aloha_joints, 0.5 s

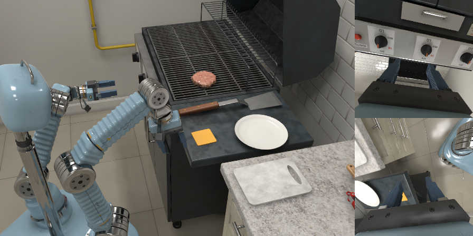R joints 58 -33 33 81 -6 104 -68, 262 -336 979, 18 -19 -97, -59 76 -26, 60. L joints -51 38 -88 115 116 91 -126, 583 195 816, 71 -70 0, 70 71 0, 70. Torso joints 238. Camera -475 -797 1819, 66 40 -64, 52 -85 0
[-0.885, 0.671, -1.539, 2.009, 2.027, 1.596, -2.200, 0.74, 1.004, -0.578, 0.571, 1.414, -0.099, 1.811, -1.183, 0.64, 0.238]

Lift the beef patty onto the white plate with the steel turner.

[-0.886, 0.670, -1.540, 2.008, 2.026, 1.595, -2.198, 0.74, 1.071, -0.458, 1.051, 1.289, -0.282, 1.677, -1.417, 0.64, 0.237]
